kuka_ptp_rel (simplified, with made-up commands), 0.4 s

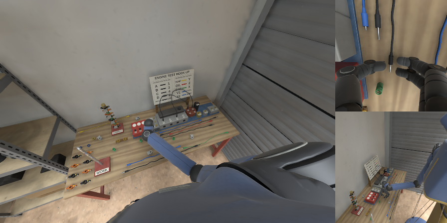R joints 11 5 -34 91 53 -103 162, 649 -54 30, -1 1 -100, -100 2 1, 22, tips 0 -23 159, 15 22 160, -15 22 160. Torso joints 926. Base. Camera 129 -29 1011, 62 -21 -75, -33 -94 0

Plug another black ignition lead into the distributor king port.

PTP_REL {A1 -1.58, A2 -2.64, A3 3.71, A4 -3.39, A5 -0.31, A6 4.63, A7 -3.63}
GRIP(22.4)
